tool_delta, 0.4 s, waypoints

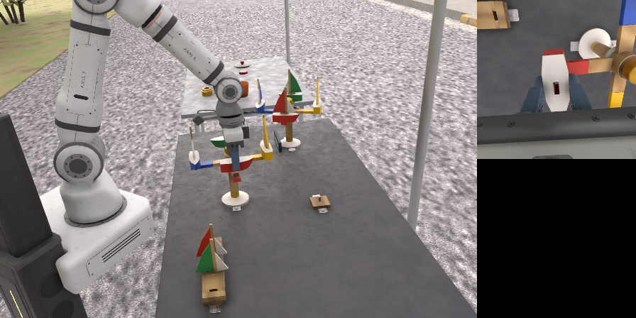R -56 539 1029, -1 100 5, -14 -5 99, 31. Base. Camera 737, -4 46 89, 100 9 0

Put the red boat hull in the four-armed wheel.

R500501515500500500469 B500500500
